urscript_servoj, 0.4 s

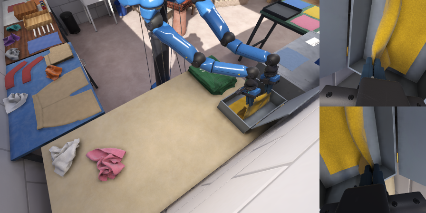R joints -19 54 46 -13 -76 -61, 781 -31 956, 45 -8 -89, 88 -16 46, 7. L joints -4 54 46 3 -73 -96, 813 149 957, 45 -8 -89, -88 16 -46, 6. Torso joints 656. Base. Camera 779 -780 1792, -41 32 -85, 68 73 -6
servoj([-0.3256, 0.9394, 0.8079, -0.2283, -1.3315, -1.0579]) # right
rq_move(236) # right
servoj([-0.0763, 0.9456, 0.7969, 0.0482, -1.2709, -1.6759]) # left
rq_move(239) # left
set_torso([0.656])
set_base([0.000, 0.000, 0.0000])

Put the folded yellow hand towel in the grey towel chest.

servoj([-0.3287, 0.9105, 0.8109, -0.1826, -1.3807, -1.0576]) # right
rq_move(234) # right
servoj([-0.0752, 0.9123, 0.8055, 0.0413, -1.3300, -1.6757]) # left
rq_move(236) # left
set_base([0.000, 0.000, -0.0002])
